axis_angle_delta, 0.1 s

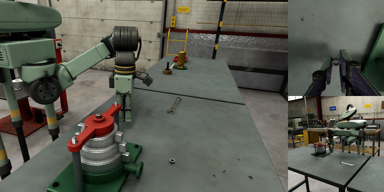R 585 -31 63, 0 0 -100, 24 -97 0, 12. Base. Camera 790 -538 359, -25 89 -38, 96 28 4

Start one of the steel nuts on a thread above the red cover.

position: 0.0 0.0 0.5; rotation: -0.38 0.22 -0.90 0.1; gripper: 0.0
base: 0.0 0.0 0.0
